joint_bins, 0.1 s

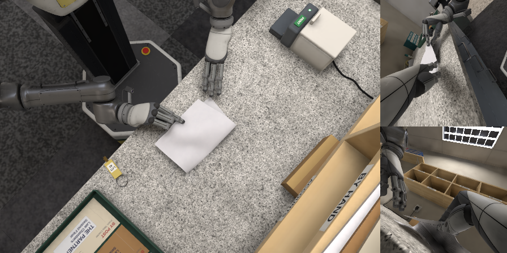R joints -14 30 -48 115 52 33 -47, 448 -88 58, 85 40 -34, 29 17 94, 0, tips 17 40 136, 18 54 135, 7 48 68, -12 47 60. L joints 66 57 -127 128 -18 -45 71, 412 151 19, 26 17 -95, -37 93 7, 39, tips 30 -105 101, 29 -155 105, 5 -165 110, -19 -156 105. Torso joints 849. Camera 623 -233 953, -15 17 -97, 75 66 -1

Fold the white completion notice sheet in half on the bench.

131 129 124 125 131 136 134 0 128 128 128 128 128 128 128 128 128 128 128 128 130 128 129 125 129 134 128 97 128 128 128 128 128 128 128 128 128 128 128 128 129
